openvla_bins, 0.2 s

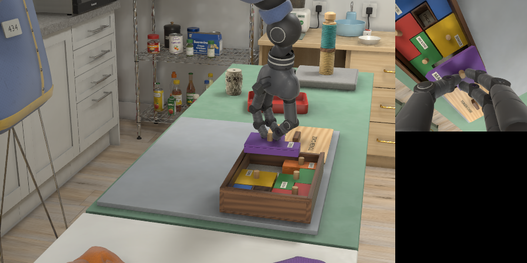R 185 -2 1513, -2 85 53, -65 -42 64, 0, tips 0 -11 176, 15 17 178, -15 5 175. Camera 643, 0 -94 -34

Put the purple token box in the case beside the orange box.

128 129 129 128 130 127 0 128 128 128 128 128 128 128 128 128
